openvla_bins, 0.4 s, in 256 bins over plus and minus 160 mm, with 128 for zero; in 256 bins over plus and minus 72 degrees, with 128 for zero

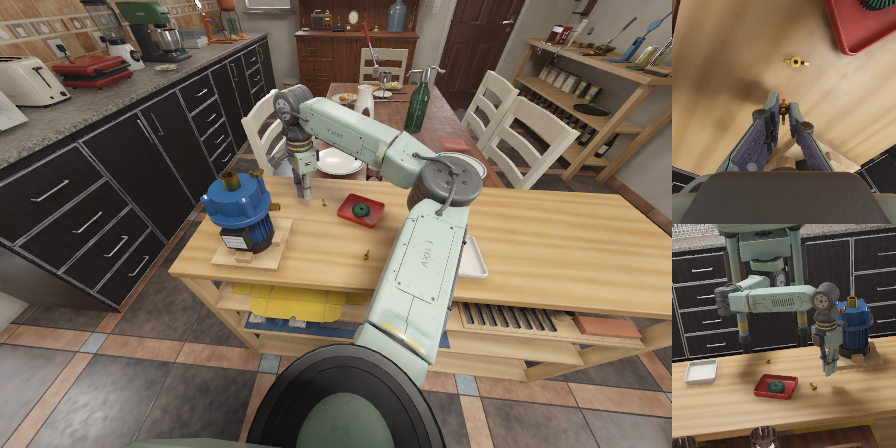R -92 -94 675, 0 69 72, 51 62 -59, 11. Base. Head 5 47. Camera 489, 0 -68 -73

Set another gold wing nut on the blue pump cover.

114 94 71 128 106 105 0 128 128 128 128 128
